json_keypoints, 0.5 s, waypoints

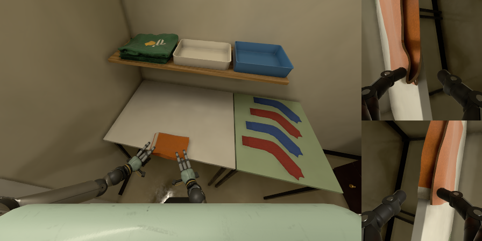R 393 -10 755, 84 29 -46, 43 15 89, 44, tips 0 -32 145, 23 103 129, 0 30 147, -23 102 129. L 441 205 759, 67 -58 -47, -35 31 -89, 44, tips 0 32 145, 23 -101 131, 0 -30 147, -23 -103 129. Base. Head 0 53. Camera 127 1 1556, 61 0 -80, 0 -100 0
{"right": {"points": [292.0, -44.8, 809.7, 379.3, -15.1, 726.5, 406.8, -5.4, 783.4], "thumb": [0.0, -32.1, 145.4], "index": [23.0, 102.5, 129.1], "middle": [0.0, 29.6, 146.6], "ring": [-23.0, 102.3, 129.5]}, "left": {"points": [360.6, 275.1, 815.2, 429.5, 215.0, 731.2, 451.8, 195.4, 787.6], "thumb": [0.0, 31.9, 144.9], "index": [23.0, -101.2, 130.5], "middle": [0.0, -29.6, 146.5], "ring": [-23.0, -103.2, 128.7]}, "base": [0.0, 0.0, 0.000], "head": [0.000, 0.918]}

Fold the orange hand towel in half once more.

{"right": {"points": [328.3, -40.2, 811.0, 415.5, -10.5, 727.6, 443.2, -0.8, 784.9], "thumb": [0.0, -32.5, 145.4], "middle": [0.0, 29.9, 146.7], "ring": [-23.0, 102.3, 129.6]}, "left": {"points": [391.5, 253.4, 815.8, 460.2, 193.3, 731.5, 482.7, 173.6, 788.3], "index": [23.0, -103.2, 129.3], "middle": [0.0, -29.5, 146.6], "ring": [-23.0, -103.3, 128.9]}, "base": [-0.1, 0.0, 0.000], "head": [-0.003, 0.918]}
